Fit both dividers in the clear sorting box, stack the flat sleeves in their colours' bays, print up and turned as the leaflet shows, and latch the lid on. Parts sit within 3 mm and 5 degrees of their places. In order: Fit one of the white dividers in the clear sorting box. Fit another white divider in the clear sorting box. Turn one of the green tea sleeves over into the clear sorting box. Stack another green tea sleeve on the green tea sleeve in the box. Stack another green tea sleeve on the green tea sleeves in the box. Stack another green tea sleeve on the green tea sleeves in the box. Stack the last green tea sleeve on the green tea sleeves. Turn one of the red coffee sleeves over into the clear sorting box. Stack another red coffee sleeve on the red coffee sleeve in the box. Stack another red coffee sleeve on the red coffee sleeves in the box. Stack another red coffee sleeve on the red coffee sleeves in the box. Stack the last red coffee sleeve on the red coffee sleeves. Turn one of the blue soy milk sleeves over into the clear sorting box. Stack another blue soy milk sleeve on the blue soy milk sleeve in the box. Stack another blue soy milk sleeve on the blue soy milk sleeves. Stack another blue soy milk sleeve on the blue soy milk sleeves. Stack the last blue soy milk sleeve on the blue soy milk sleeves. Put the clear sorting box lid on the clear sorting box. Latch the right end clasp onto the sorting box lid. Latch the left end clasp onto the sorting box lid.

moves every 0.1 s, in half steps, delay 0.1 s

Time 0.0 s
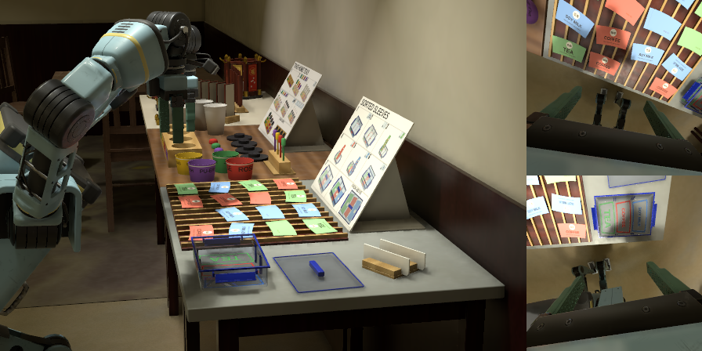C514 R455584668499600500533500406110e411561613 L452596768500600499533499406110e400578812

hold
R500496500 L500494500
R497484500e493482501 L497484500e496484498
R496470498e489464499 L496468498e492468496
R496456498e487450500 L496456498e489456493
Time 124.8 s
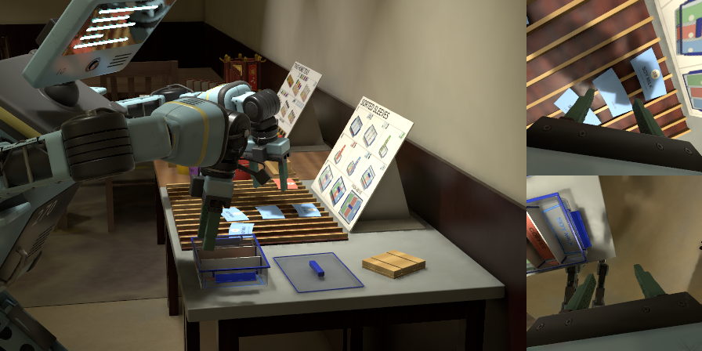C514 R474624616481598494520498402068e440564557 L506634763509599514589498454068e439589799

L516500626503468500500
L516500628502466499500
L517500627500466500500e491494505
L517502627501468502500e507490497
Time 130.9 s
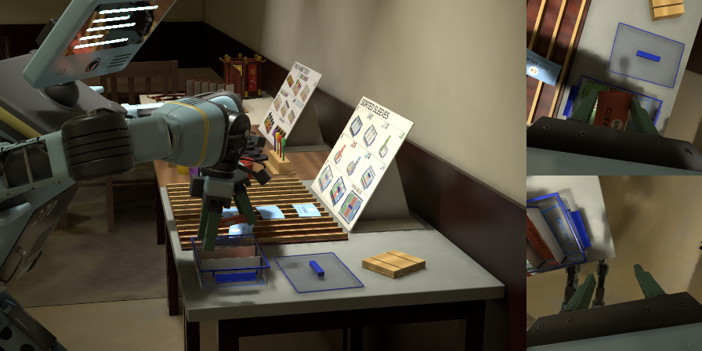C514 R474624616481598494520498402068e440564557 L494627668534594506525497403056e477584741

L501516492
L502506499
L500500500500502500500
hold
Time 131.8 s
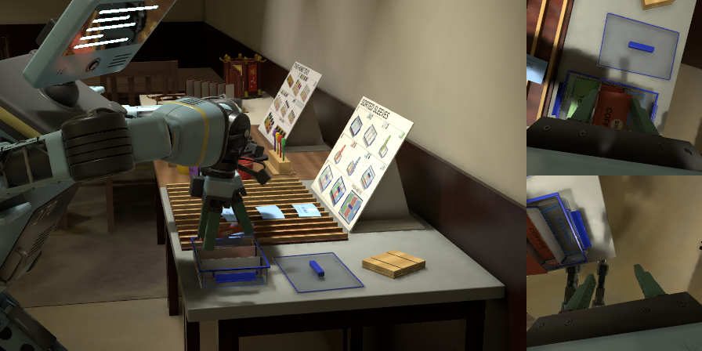C514 R474624616481598494520498402068e440564557 L494631664535594505521497402056e477586737

L503538500
L500536500
L498532501
L500522500
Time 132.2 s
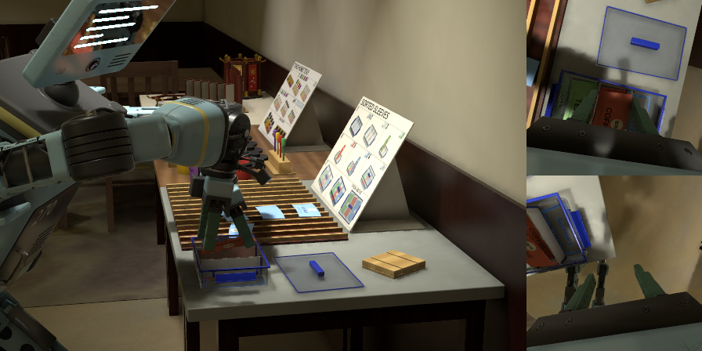C514 R474624616481598494520498402068e440564557 L494638664536593506520498402056e477588738

L500512500
L500502500500500500512
hold
hold
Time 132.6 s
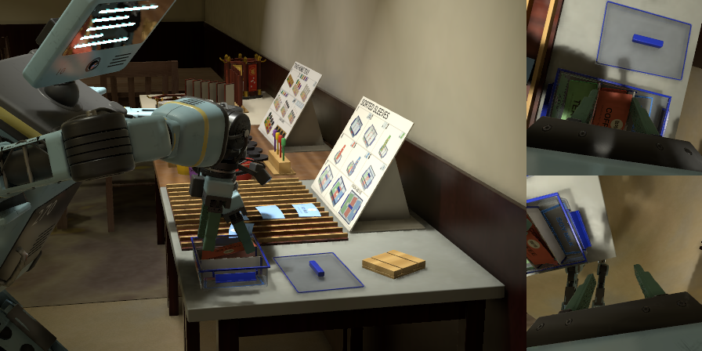C514 R474624616481598494520498402068e440564557 L494641664536593506520498402063e477590738

L500500500
hold
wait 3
L501478502
L502458512498496501500
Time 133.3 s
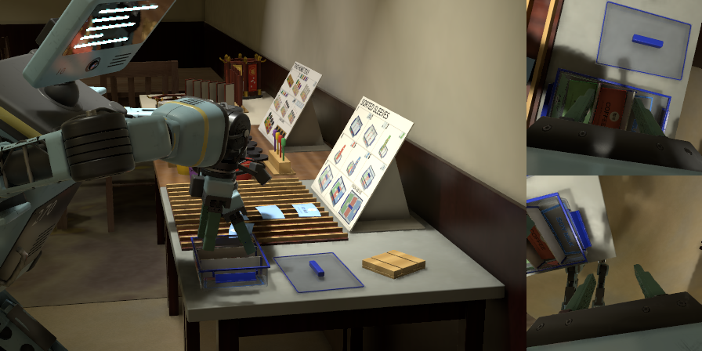C514 R474624616481598494520498402068e440564557 L494640664536593506520498402068e477590738

L505462547495480504500
L510480587492462506500e486492575
L513492612489450509500e476498598
L512498624489446509500e467506603
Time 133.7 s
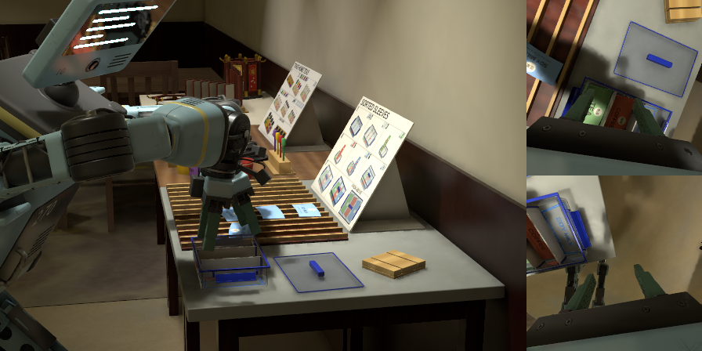C514 R474624616481598494520498402068e440564557 L496633677532594508539495408068e476587746

L511502627489446509500e456510609
L513504625489446509500e450508601
L513502625489444509500e444506596
L512502624489444509500e439506590
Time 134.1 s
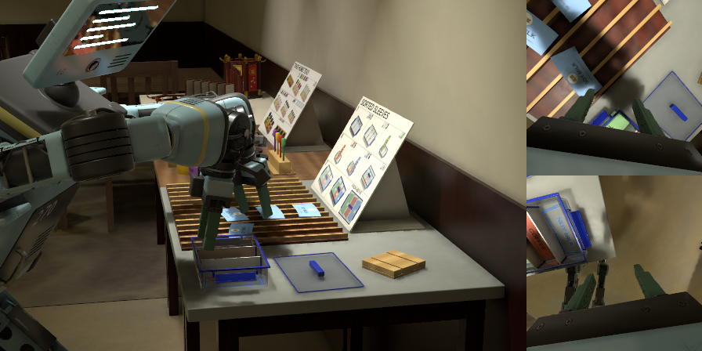C514 R474624616481598494520498402068e440564557 L498634704522597511572491432068e467589769

L512502624489446509500e434504584
L512504624489446509500e432502575
L513502622489446509500
L513500622489446509500
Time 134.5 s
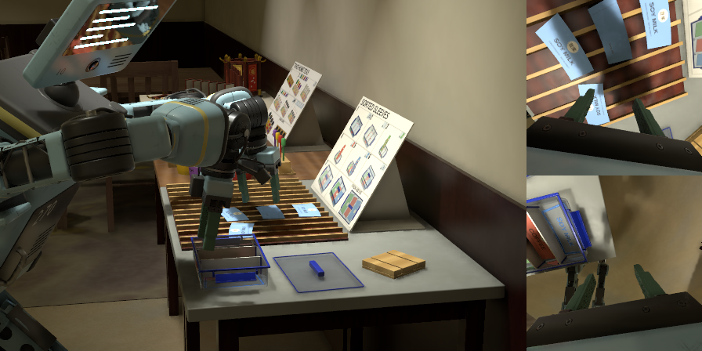C514 R474623616481598494520498402068e440564557 L501634731511599509594492467068e453590787

L513502622489446509500
L514506620489446509500
L512518605491452507500
L509532582492462506500
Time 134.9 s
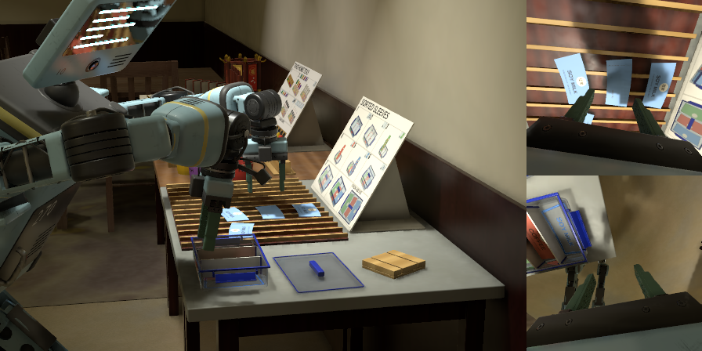C514 R474624616481598494520498402068e440564557 L503635757502600502600497508068e440590798

L505540547495478504500
L502538519
L501524502
hold
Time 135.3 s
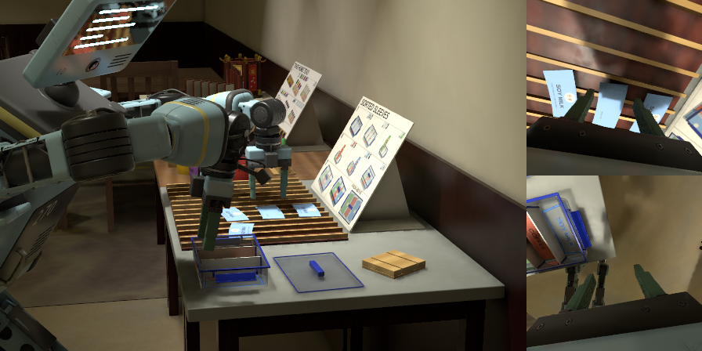C514 R474624616481598494520498402068e440564557 L504643766500600499598501521068e436592800

hold
hold
hold
L495512504
L492524506500498500500
